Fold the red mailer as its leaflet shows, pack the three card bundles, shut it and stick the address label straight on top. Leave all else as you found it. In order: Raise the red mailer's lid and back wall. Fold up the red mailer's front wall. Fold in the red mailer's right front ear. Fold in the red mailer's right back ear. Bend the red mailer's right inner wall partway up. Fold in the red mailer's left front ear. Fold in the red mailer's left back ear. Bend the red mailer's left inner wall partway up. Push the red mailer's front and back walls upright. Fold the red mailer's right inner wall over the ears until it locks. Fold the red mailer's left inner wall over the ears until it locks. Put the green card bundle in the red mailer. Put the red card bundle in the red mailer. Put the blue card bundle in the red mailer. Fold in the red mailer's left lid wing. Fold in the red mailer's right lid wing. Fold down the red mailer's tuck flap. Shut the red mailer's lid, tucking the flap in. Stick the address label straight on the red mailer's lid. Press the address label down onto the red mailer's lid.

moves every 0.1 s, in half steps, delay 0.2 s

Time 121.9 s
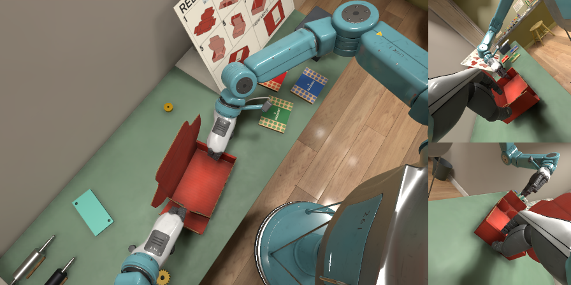C571 R505686304493599488456486411000t515541623i516557624m507545562e581630361 L482662255505597523463523410019t515478624i516429625m506457573e497644164

L495502488t500501500i500501500m500500501
L495502488t500495499i500505499m500500499
L495504488498500499500t499503501i499495501m500500502
L493504487
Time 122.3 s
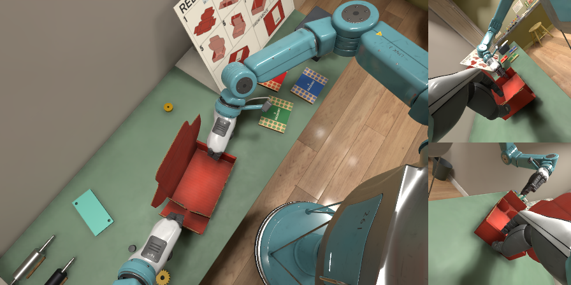C571 R505686304493599488456486411000t515541623i516557624m507545562e581630361 L481662252506597523463523410013t516474624i516434625m506457573e498644162

L493502487498500499500
L495502488
L495502490498502499500
L495504488
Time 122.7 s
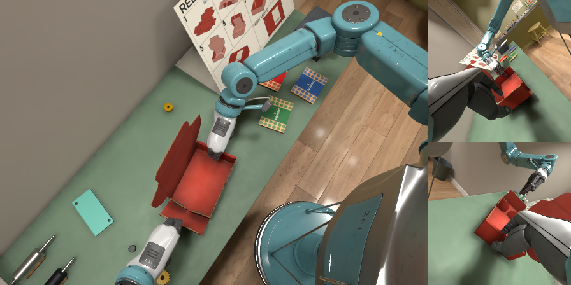C571 R505686304493599488456486411000t515541623i516557624m507545562e581630361 L480663249506597522463523410017t515476625i515431625m506457574e498644160

L495502488498500499500
L495502488499500497500
L495502488499500497500
L495504488
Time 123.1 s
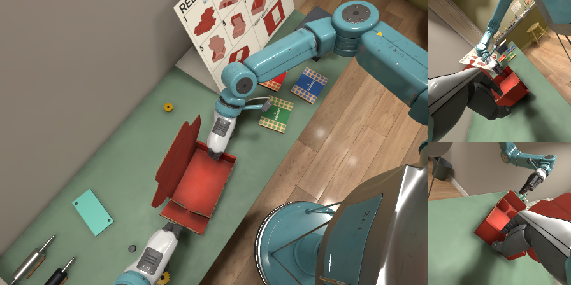C571 R505686304493599488456486411000t515541623i516557624m507545562e581630361 L480663246507598521462522410017t515476625i515431625m506457574e499643159

L495504488498502499500
L495504490496502499500
L495502494
hold
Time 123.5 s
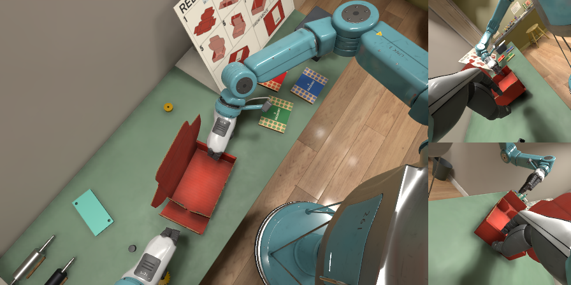C571 R505686304493599488456486411000t515541623i516557624m507545562e581630361 L479664244508598520462521410017t515476625i515431625m506457574e499643157

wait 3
L497502501
hold
L497502501
hold
hold
L499514502503500499500
L503530505
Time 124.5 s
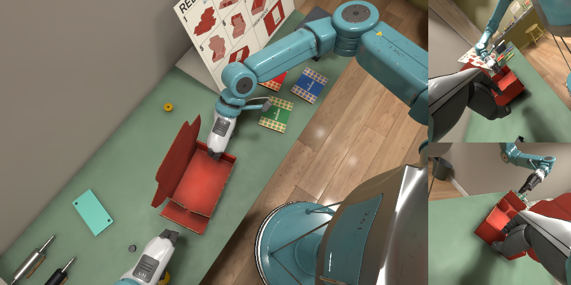C571 R505686304493599488456486411000t515541623i516557624m507545562e581630361 L478664243508598519462520410017t515476625i515431625m506457574e499643157

L501550509505502497500
L503564511508504496500
L501564509508504496500
L503550511504502499500
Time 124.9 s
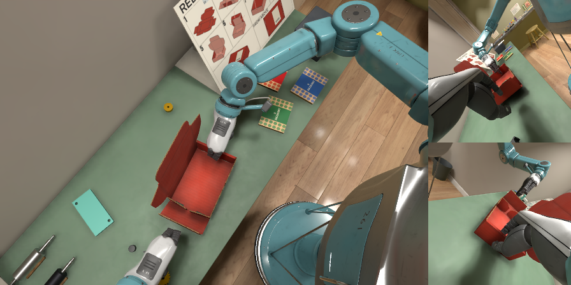C571 R505686304493599488456486411000t515541623i516557624m507545562e581630361 L479671244510597522461524411017t515476625i515431625m506457574e501646157

L513512531
L523478553
L525470560503500499500
L524484556509500497500e493504529
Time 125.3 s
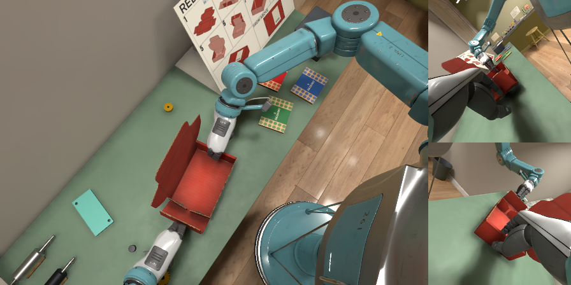C571 R505686304493599488456486411000t515541623i516557624m507545562e581630361 L481678249511596524460527412017t515476625i515431625m506457574e503651159

L522500551514500494500
L518510543515500492500
L514518536513500493500
L511520526
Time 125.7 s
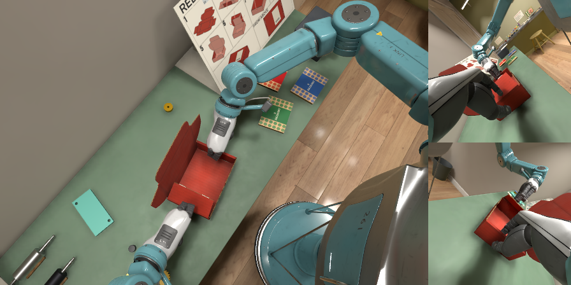C571 R505686304493599488456486411000t515541623i516557624m507546562e581630361 L487675261514594531461534414017t515476625i515431625m506457574e501652166

L507520519492500504500
L506520514481500509500
L503518511473500512500
L500518506470500514500i499499501
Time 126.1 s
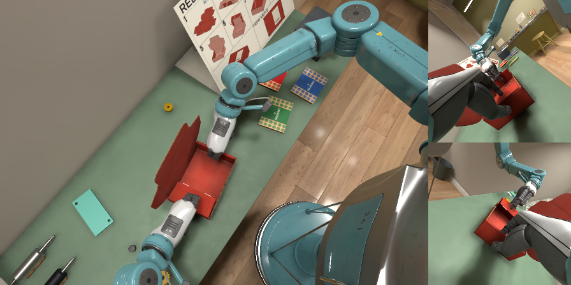C571 R505686304493599488456486411000t515541623i516557624m507546563e581630361 L489678266514594531461534414017t515476625i515431625m506457574e502655170

L498516506471500512500
L496514507474500511500
L494510505483500507500
hold
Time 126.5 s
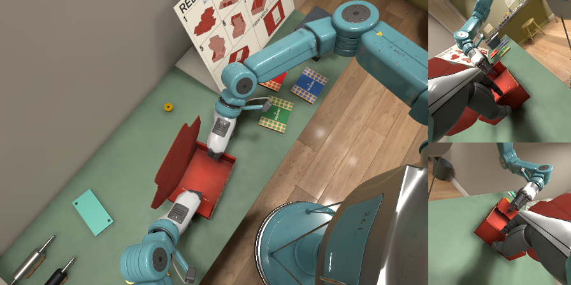C571 R505686304493599488456486411000t515541623i516557624m507546563e581630361 L489682267505599511459512410018t515476625i515430626m506457574e498651175

hold
hold
L497504497505500497500t500494500i500503500
L494506492510500495500i500503499
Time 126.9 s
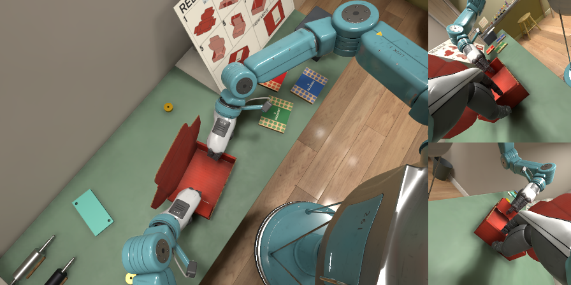C571 R505686304493599488456486411000t515541623i516557624m507546563e580630361 L488683267503600506458507409018t515476625i515430626m506457574e497649178

L493506489509500497500t500494500
L494506492507500498500t500495500
L494504492t500495500
Lt500495500i500502500
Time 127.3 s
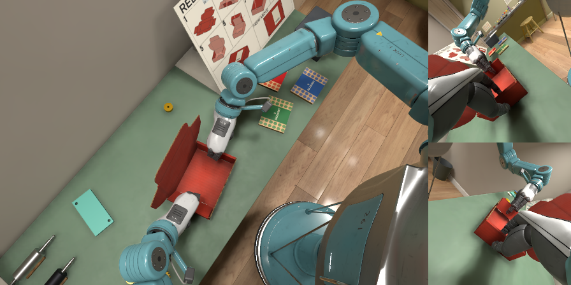C571 R505686304493599488456486411000t515541623i516557624m507546563e581630361 L488683265505599512459513410012t515470625i515430626m506457574e498651175

Lt500495500
L496504499t500495500
Lt500495499i501503499
Lt500495499
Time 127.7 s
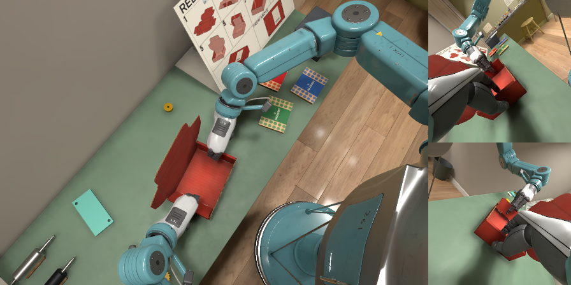C571 R505686304493599488456486411000t515541623i516557624m507546563e580630361 L487683264506599513459514410008t515465625i514428626m506457574e499651174

Lt500496500
L498502499t500501500
Lt500496498i501509498m500500499
Lt501491496i502515497m500500497
Lt501493497i501512498
